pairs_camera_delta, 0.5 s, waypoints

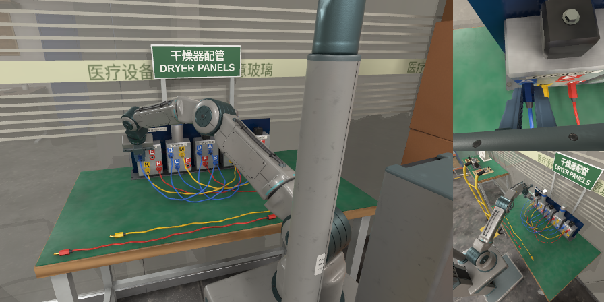R -354 29 1120, -15 63 76, 96 -8 26, 14. Camera 535, 1 -93 -36

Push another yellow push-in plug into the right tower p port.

position x=+1 y=+0 z=+0 rotation rx=+0.0 ry=+0.0 rz=+0.1 grip=+15
